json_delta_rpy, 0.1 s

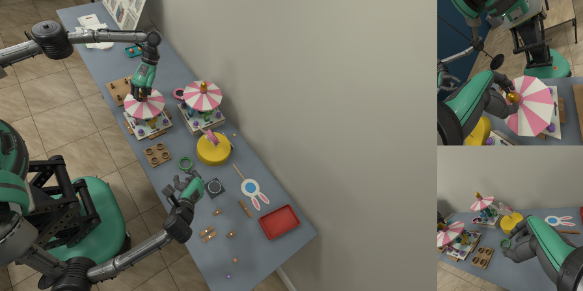R 520 -291 188, -2 79 -61, 100 2 -1, 12, tips 15 27 124, 15 66 125, 6 44 74, -10 40 66, -21 39 60. L 546 98 188, 0 0 -100, 83 56 -1, 31, tips 15 -24 124, 24 -69 125, 7 -69 125, -10 -40 66, -22 -39 59. Base. Camera 374 -568 950, 36 36 -86, 84 -53 13

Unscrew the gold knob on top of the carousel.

{"left": {"position": {"x": 0.1, "y": 0.3, "z": 0.4}, "rotation": {"roll": 0.1, "pitch": 0.1, "yaw": 0.5}, "grip": 0.27, "index": {"index_x": -0.5, "index_y": -1.4, "index_z": 0.1}, "middle": {"middle_x": 0.0, "middle_y": -1.9, "middle_z": -0.4}}}
